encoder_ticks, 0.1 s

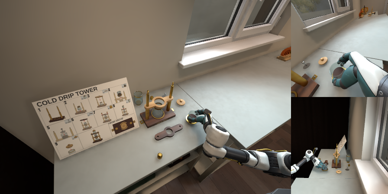R joints -1 19 116 -41 -98 138, 382 -470 57, 63 -46 -63, -59 -81 0, 50, tips 15 15 125, 23 80 125, 6 80 125, -10 41 57, -21 40 52. Torso joints 261. Base. Camera 535 63 662, 19 -70 -69, -96 -27 1
2035,2269,3370,1585,936,3622,50,15,15,125,23,80,125,6,80,125,-10,41,57,-21,40,52,261,0,0,2048

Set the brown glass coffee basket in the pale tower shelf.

2057,2278,3398,1591,901,3589,35,15,30,123,23,71,125,6,72,123,-10,41,57,-21,41,51,261,0,0,2048
